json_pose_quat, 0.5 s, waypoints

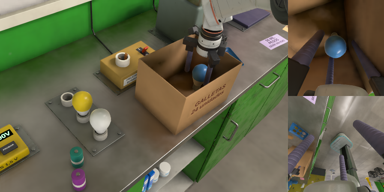R 608 -440 1143, 0 0 -100, 0 -100 0, 116. L 659 30 962, -1 -6 -100, 26 -96 6, 84. Camera 100 564 1595, 60 -35 -72, -41 -91 10
{"right": {"position": [0.608, -0.440, 1.143], "rotation": [0.000, -1.000, 0.000, 0.001], "gripper": 0.116}, "left": {"position": [0.659, 0.030, 0.962], "rotation": [0.031, 0.991, 0.129, -0.011], "gripper": 0.084}}

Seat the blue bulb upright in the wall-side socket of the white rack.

{"right": {"rotation": [0.000, -1.000, 0.000, 0.000]}, "left": {"position": [0.660, 0.031, 0.961], "rotation": [0.035, 0.991, 0.130, -0.013], "gripper": 0.056}}
